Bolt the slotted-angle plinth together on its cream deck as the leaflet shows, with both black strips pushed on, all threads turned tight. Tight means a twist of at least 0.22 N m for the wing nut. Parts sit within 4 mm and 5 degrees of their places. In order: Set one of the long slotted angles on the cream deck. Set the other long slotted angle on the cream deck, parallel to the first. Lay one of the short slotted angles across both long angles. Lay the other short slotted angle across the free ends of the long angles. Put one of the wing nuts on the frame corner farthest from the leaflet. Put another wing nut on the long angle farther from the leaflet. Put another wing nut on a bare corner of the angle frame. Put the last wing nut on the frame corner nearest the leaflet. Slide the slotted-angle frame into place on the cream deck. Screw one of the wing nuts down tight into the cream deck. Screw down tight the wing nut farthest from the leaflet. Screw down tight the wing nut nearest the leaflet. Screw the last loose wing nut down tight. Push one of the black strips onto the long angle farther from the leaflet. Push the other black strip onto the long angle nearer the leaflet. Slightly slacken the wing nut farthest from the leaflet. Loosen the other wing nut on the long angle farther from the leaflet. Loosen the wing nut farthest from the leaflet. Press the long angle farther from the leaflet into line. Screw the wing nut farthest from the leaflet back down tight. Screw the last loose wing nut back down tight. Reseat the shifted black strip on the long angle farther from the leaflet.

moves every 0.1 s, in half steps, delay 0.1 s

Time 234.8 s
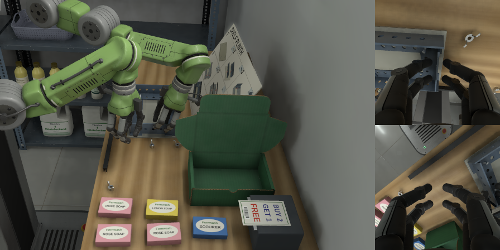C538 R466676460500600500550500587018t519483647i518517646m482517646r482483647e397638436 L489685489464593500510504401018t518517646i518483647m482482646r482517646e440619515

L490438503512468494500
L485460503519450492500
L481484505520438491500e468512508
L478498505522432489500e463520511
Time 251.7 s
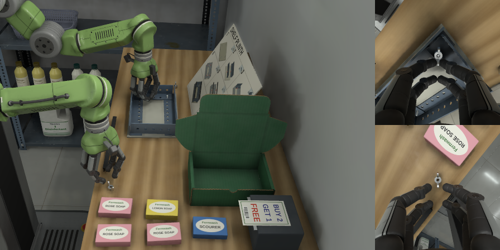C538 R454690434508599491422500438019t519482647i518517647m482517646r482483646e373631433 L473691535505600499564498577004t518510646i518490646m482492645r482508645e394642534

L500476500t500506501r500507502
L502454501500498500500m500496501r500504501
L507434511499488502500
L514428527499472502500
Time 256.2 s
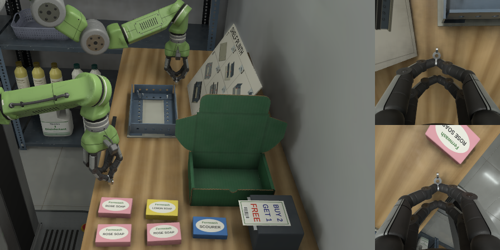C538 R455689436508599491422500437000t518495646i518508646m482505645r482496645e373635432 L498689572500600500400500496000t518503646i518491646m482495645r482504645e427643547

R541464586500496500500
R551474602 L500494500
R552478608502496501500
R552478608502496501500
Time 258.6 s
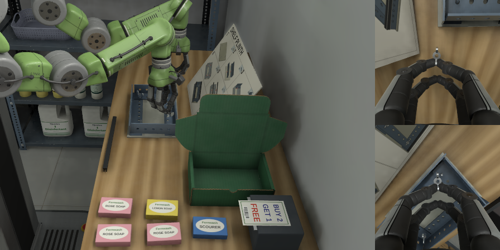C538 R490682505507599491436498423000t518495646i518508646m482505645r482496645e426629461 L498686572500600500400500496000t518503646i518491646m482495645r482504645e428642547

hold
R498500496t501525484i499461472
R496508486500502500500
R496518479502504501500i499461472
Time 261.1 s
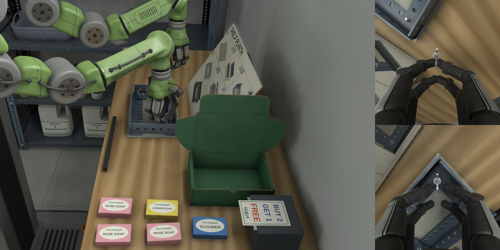C538 R489689502506599492435498424018t519483646i518517646m482515646r482485646e425633459 L497677571501600500437501578000t518504646i518491646m482495645r482504645e427636546

R492436517 L495490496500528500500
R486442530 L497494498500516500500
R482460539
R483486535
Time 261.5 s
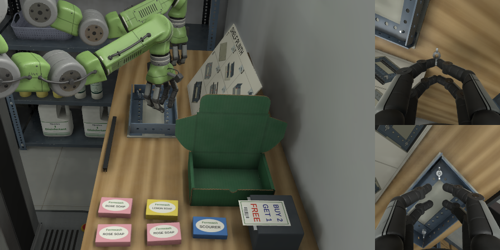C538 R488678505506599492435498424019t518483647i518517647m482517647r482483646e426628461 L497675570500600500456500590000t518504646i518491646m482495645r482504645e427634546

R490506523
R494510508
R497502500
hold
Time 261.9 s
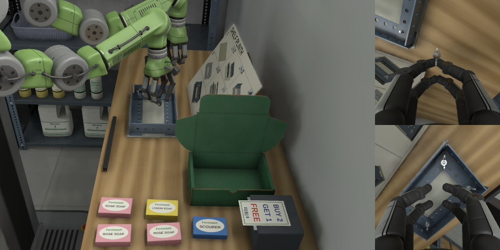C538 R486677511506599491435497424019t518482647i518517647m482517647r482483646e426627464 L497675571500600500456500590000t518504646i518491646m482495645r482504645e427634546

hold
B500499500
B498491500
B494478500
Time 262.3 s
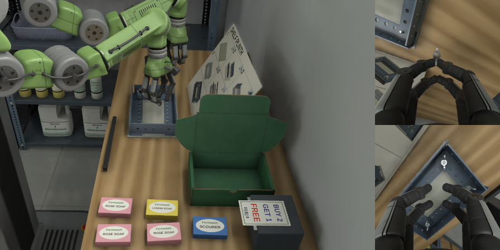C538 R486677511506599492435498424019t518483647i518517647m482517647r482483646e426627464 L497674570500600500456500590000t518504646i518491646m482495645r482504645e427634546

B490462500
B488451500
R494496482 B487445500
B486446500
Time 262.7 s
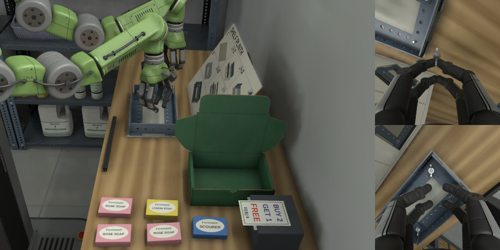C538 R483677498506599491435497424019t518482647i518517647m482517647r482483646e423627449 L494675558500600500456500590000t518504646i518491646m482495645r482504645e424634532

B488453500
B491466500
B495482500
hold
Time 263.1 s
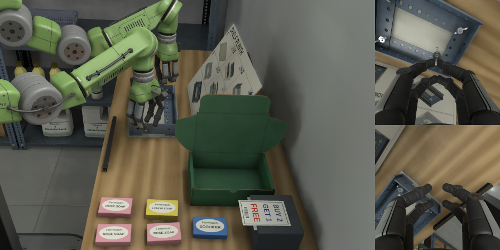C538 R479677474506600493435498424019t518482647i518517647m482517647r482483646e419627430 L490673534500600501456499590000t518504646i518491646m482495645r482504645e420634512

hold
hold
hold
hold
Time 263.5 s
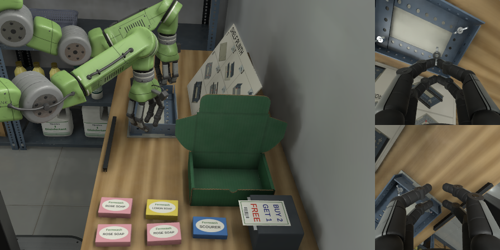C538 R479677476506599492435497424019t518482647i518517647m482517647r482483646e419627429 L490675536500600500456500590000t518504646i518491646m482495645r482504645e420634511

hold
hold
hold
hold
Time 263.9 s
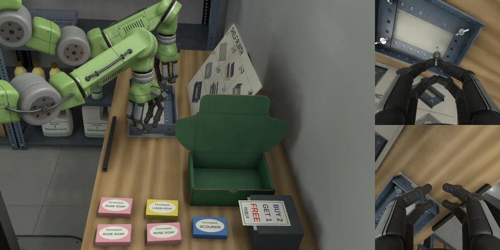C538 R478677475506600492435498424019t518482647i518517647m482517647r482483646e419627428 L490674534500600501456500590000t518504646i518491646m482495645r482504645e420634511

hold
L498498499500514500500
L497496498500530500500
L495496496500550500500
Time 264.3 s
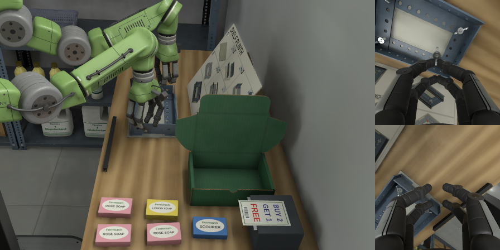C538 R479677476506599492435497424019t518482647i518517647m482517647r482483646e419627429 L490675535500600500459500591000t518504646i518491646m482495645r482504645e420634511

L497496498500564500500
L498496499500572500500
L499498502500576500500i499540471
L497498500500578500500
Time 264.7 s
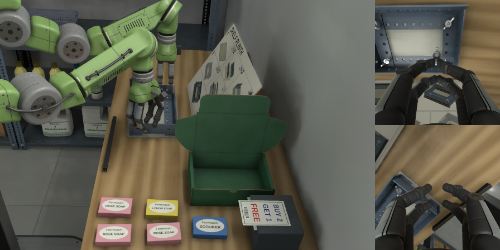C538 R479677475506599492435498424019t518482647i518517647m482517647r482483646e419627429 L490674535500600500501500600000t518504646i518491646m482495645r482504645e419632511

L497496500501578498500
L497496500501578498500
L498496499500578500500
L498496499500578500500
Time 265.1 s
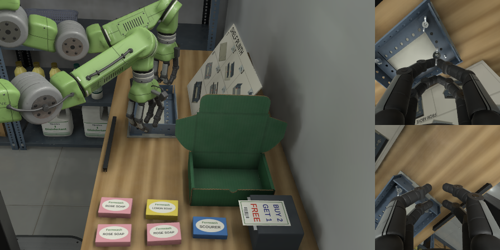C538 R479677476506599492435497424019t518482647i518517647m482517647r482483646e419627429 L490674536500600500549500587000t518504646i518491646m482495645r482504645e418630511

L497496500500578500500
L496498499500580500500
L497498498501580498500
L495502496501578498500
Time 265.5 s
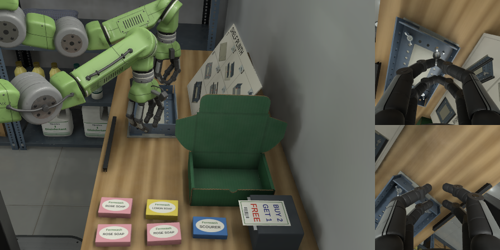C538 R479677476506599492435498424019t518482647i518517647m482517647r482483646e419627429 L490674536500600500592500539000t518504646i518491646m482495645r482504645e418627511

L495506493500578500500
L493512489500578500500
L490516484501578498500
L488522483502570497500
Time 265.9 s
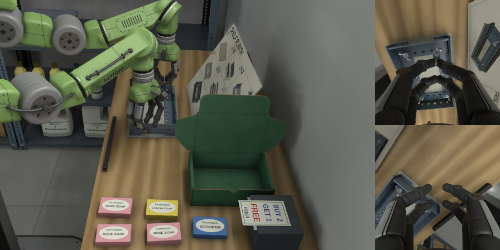C538 R479677476506599492435498424019t518482647i518517647m482517647r482483646e419627429 L489675535500600500599500483000t518504646i518491646m482495645r482504645e417625510

L488522483502560497500
L490522487501544498500
L492520491500528500500
L495514493500514500500
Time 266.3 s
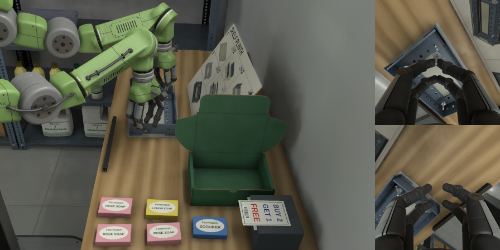C538 R479677475506599492435498424019t518482647i518517647m482517647r482483646e419627429 L487680532502600501582499442000t518504646i518491646m482495645r482504645e413627508

hold
hold
hold
hold
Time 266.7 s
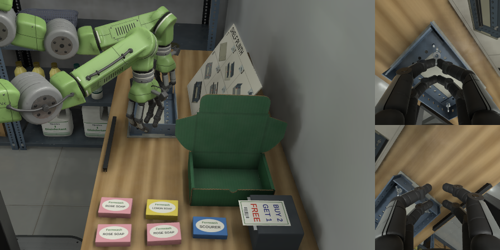C538 R479677476506599492435498424019t518482647i518517647m482517647r482483646e419627429 L487682532502600501578499437000t518504646i518491646m482495645r482504645e412628508

hold
L497496498t501475485i499540471
hold
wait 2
L499506507
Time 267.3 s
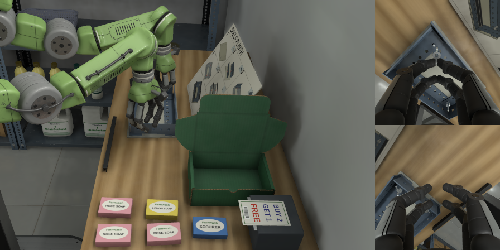C538 R479677476506599492435498424019t518482647i518517647m482517647r482483646e419627429 L486682532502600501578499438000t519504646i518491646m482495645r482504645e412628507

L501514518501502498500
L501524518
L500530510
L499528502
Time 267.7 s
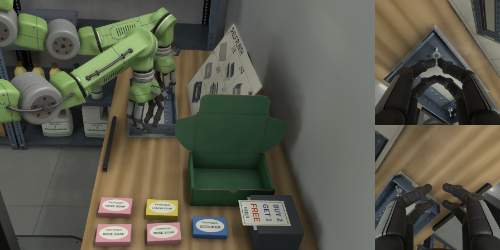C538 R479677475506599492435498424019t518482647i518517647m482517647r482483646e419627429 L487685535502600501578499437000t519504646i518491646m482495645r482504645e413629508

L498520499
L497516498
L497514498
hold
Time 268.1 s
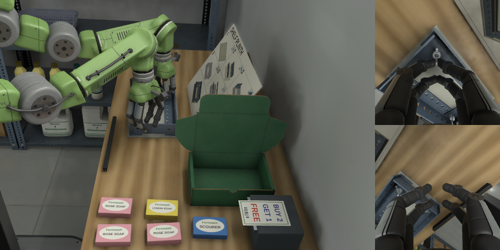C538 R479677475506599492435498424019t518482647i518517647m482517647r482483646e419627429 L487690535502600501578499437000t519504646i518491646m482495645r482504645e413631509

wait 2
Lt500480489i500531481m500528483r500472482
Lt500493497i500512495m500510495r500489495
L497500498t500501500i500500501m500499500r500501500
Lt500501500i500499500
L497500498t500502500i500499500m500499500r500501500
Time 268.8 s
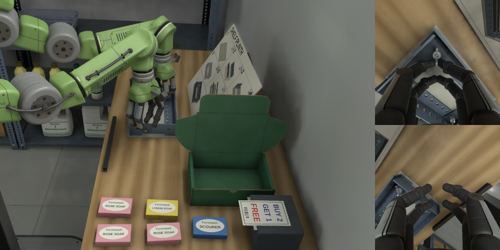C538 R479677475506599492435498424019t518482647i518517647m482517647r482483646e419627429 L487691535503600501577499437000t519505647i518491646m482494646r482505646e413631509

L497498498t500502499i500498499m500499499r500501499
L498496499t500507500i500495500m500495500r500505500
L498492499t500511499i500490499m500491500r500509500
L497480498t500508500i500492500m500492501r500509501
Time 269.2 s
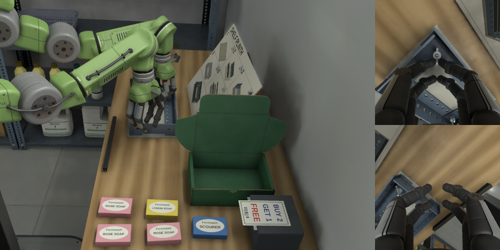C538 R479677476506599492435498424019t518482647i518517647m482517647r482483646e419627429 L487691535502600501578499437006t519509647i518488646m482491645r482508646e413631509

L498466496i500497501
L500452497i500501501
L498446499r500502500
L498450499m500499500
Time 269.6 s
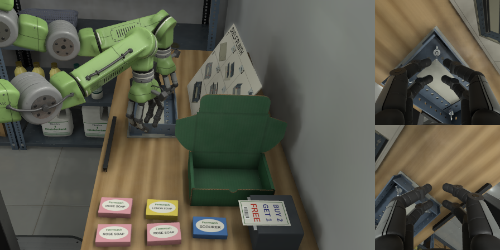C538 R479677475506599492435498424019t518482647i518517647m482517647r482483646e419627429 L487685535502600501578499437020t519517647i518481647m482484646r482516646e413629509

L498462499
L497480498
L497492498
hold
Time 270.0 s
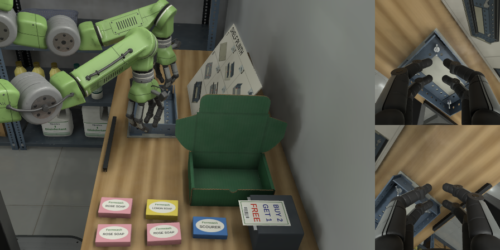C538 R479677476506599492435498424019t518482647i518517647m482517647r482483646e419627429 L487677535502600501578499437019t519517647i518483647m482483646r482517646e413626509

hold
L507496485500488500500t500506500i500494500m500494500r500506500
L515494471499474502500
L526494454499458502500
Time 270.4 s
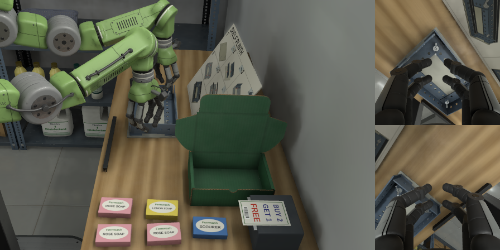C538 R479677476506599492435498424019t518482647i518517647m482517647r482483646e419627429 L487677534502600501579499439021t519519647i518482647m482482646r482518646e414626509

L533492439499446502500i500498500r500502500
L539490429499438502500e534496483
L540492427498434499500e535494482
L535506436498442499500
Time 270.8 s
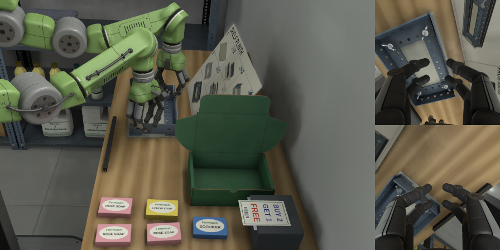C538 R479677475506599492435498424019t518482647i518517647m482517647r482483646e419627429 L496675521500600501598500478030t519523647i518477647m482477646r482523646e420625506

L527520450499454502500
L515528471499472502500
L504530488498488499500
L498520496
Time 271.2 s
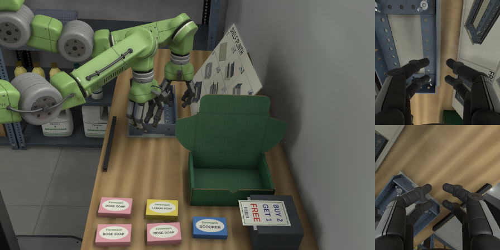C538 R479677475506599492435498424019t518482647i518517647m482517647r482483646e419628429 L501680512499600500600501506030t519523647i518477647m482477646r482523646e425627503

hold
hold
hold
L498502499t500497500i500503500m500502500r500498500
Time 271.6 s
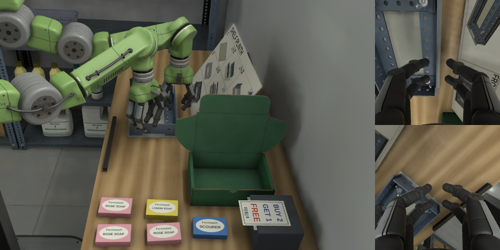C538 R478677476506599492435498424019t518482647i518517647m482517647r482483646e419628429 L501682512500600500600500507030t519523647i518477647m482477646r482523646e424628503

L498506499501498498500t500495500i500506500m500504500r500495500
L498512499t500495500
L497516498t500495500i500506500m500504500r500495500
L498518499t500495500i500506500m500504500r500495500
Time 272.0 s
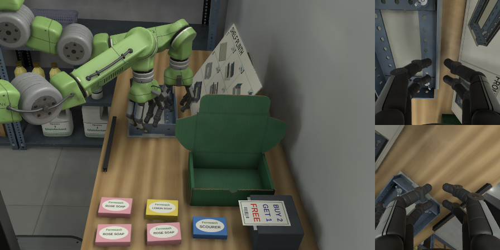C538 R479677475506599492435498424019t518482647i518517647m482517647r482483646e419628429 L501684512500600500600500508020t519518647i518482647m482480646r482519646e424629503

L498518499t500495500i500506500m500504500r500495500
L498516499t500495500i500506500m500504500r500495500
L497512498t500495500i500506500m500504500r500495500
L497506498t500495500i500506499m500504500r500495500
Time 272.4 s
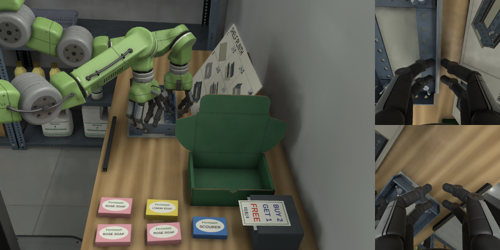C538 R479677475506599492435498424019t518482647i518517647m482517647r482483646e419628429 L501688512500600500600500508007t519512647i518489647m482485646r482513647e424631503

L497504498t500495500i500501499m500504500r500495500
L498504499t500495500m500504500r500495500
L498502499t500498500m500504500r500495500
Lt500501500m500504500r500496500
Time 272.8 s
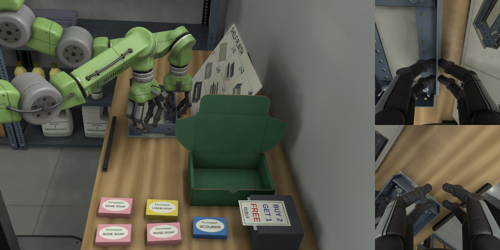C538 R479677475506599492435498424019t518482647i518517647m482517647r482483646e419628429 L501689512501600500600499507001t519507647i518490646m482489646r482508647e424631503

Lt500499500m500501500r500499500
Lt500488494i500515493m500515493r500485492
Lt500478487i500529483m500529482r500471481
L496500499t500472481i500538474m500538473r500462471
L488496508t500473483i500536475m500536475r500464473
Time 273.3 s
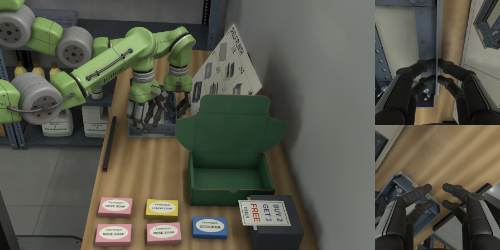C538 R479677475506599492435498424019t518482647i518517647m482517647r482483646e419628429 L501690512501600500600499507000t519505646i518492645m482492646r482505646e424631503

L476494517
L467492525i500535476
L464492530502498501500
L465492531
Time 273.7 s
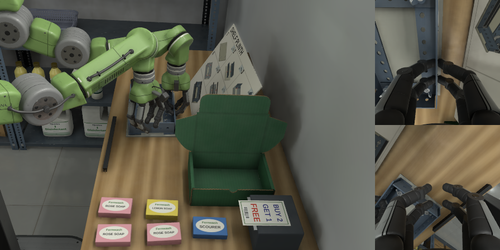C538 R479677475506600492435498424019t518482647i518517647m482517647r482483646e419628429 L499689514501600500600499507000t519505646i518492645m482493645r482505646e421632503

L470492525
L481494518
Li500537475r500464474
hold
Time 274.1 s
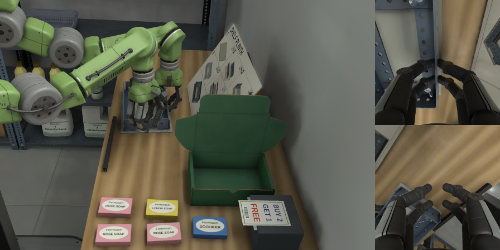C538 R479677476506599492435498424019t518482647i518517647m482517647r482483646e419628429 L493689519501600500600499508000t519504645i518492645m482493645r482505646e417633504

hold
Rt500497500i500503500m500503500r500497500 L497492500t500481488i500529482m500527483r500471482
Rt500492500i500508500m500509500r500491500 L497490500t500493496i500511495m500510495r500489495
Rt500487500i500514500m500514500r500486500 Lt500501500i500500501m500499500r500501500
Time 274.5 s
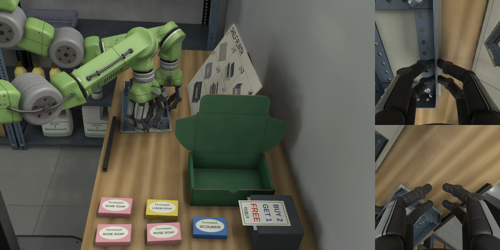C538 R479677475506599492435498424020t518482647i518518647m482517647r482482646e419628429 L493689519500600500600500509000t519504645i518492646m482493645r482505646e417633505

R498498499500498500500t500484500i500517500m500517500r500483500 L497490500t500501500i500499500m500499500
R502496501500486500500t500483500i500518500m500518500r500482500 Lt500501500i500499500m500499500r500501500
R506496505499470502500t500482500i500519500m500519500r500482500 L498494499t500501499i500498499m500498500r500500499
R513494513498452503500t500482500i500519500m500519500r500481500 L498494499t500506499i500494500m500494500r500505499
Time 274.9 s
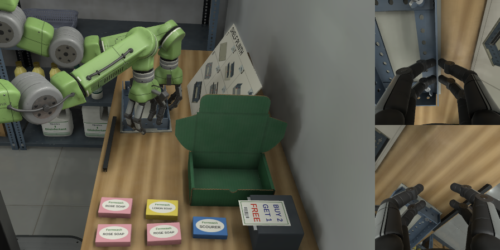C538 R479677476506599492436497423049t518467647i518532647m482532647r482468646e419627429 L493688520500600501600500508001t519507646i518490646m482491646r482509647e417632505

R518492517496436505500t500482500i500519500m500519500r500481500 L498490499t500514499i500489500m500488500r500512499
R519490521498426506500t500485500i500518500m500518500r500481500 L497474498t500514501i500488501m500487501r500514500
R522490520499424504500t500488500i500513500m500513500 L494458501i500492501m500491501r500510501
R522490520498422503500i500507499m500507499 L474450513500498500500
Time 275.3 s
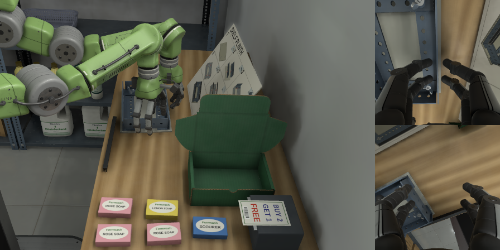C538 R483676480506600492477494403100t518442647i518558647m482558647r482442647e423623432 L493685520500600501600500508023t519519646i518481646m482482646r482518646e417631505

R522490520498422503500 L448456530500496500500i500499500
R521490522496422505500 L424482547500494500500
R519492521498422503500 L411514557499494502500
R518496519498428503500 L423546549499494502500
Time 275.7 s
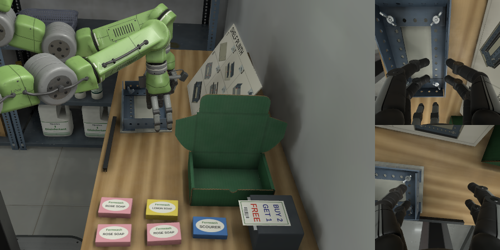C538 R487674484506600493526492404114t518435647i518565647m482565647r482435647e427617436 L486678524501600501600499510029t519523647i518477647m482478646r482523647e410630505

R517506514499440502500 L446564536
R512520507499462502500 L472564516502498501500
R506532502500482500500 L490552503
R501524498 L498538499
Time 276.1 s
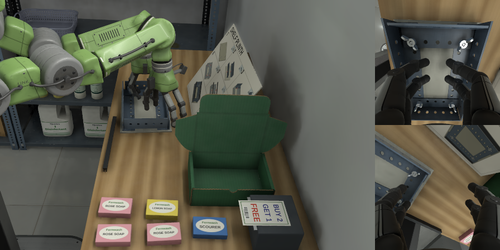C538 R492676488507600494569491428114t518435647i518565647m482565646r482435647e431614439 L472689534501600500599500513030t519523647i518477647m482477646r482523647e400635505

L497526498
L497520498
L494524498
hold
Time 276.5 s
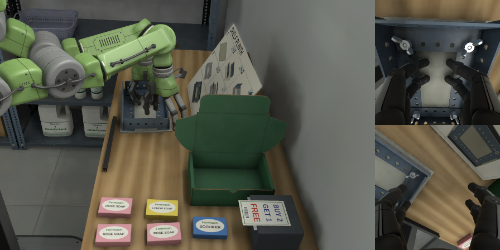C538 R492679488507600494571491430114t518435647i518565647m482565646r482435647e431616439 L472694534501600501599499514030t519523647i518477646m482477646r482523646e400637505

L497524498t499500500
hold
hold
Lm500500502
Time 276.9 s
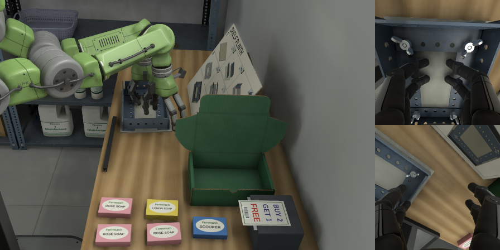C538 R492679488507600495571491430114t518435647i518565647m482565646r482435647e431616439 L472694534501600501599499514030t518523646i518477646m482477646r482522646e401637505

L494524498i500501502m500500502
R502500501
R503500502 Lr500501501
Lr500501501
Lm500499502
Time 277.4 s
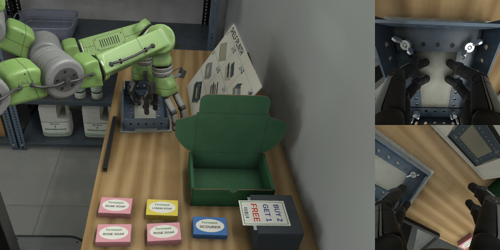C538 R492679488507600495571491430114t518435647i518565647m482565646r482435647e431615440 L472694534501600501599499514030t518523647i518477646m482477646r482523646e401637505

hold
Lr500502501
Rr500511501
Rr500517503
Rr500517502
Rr500517501 Lm500498502
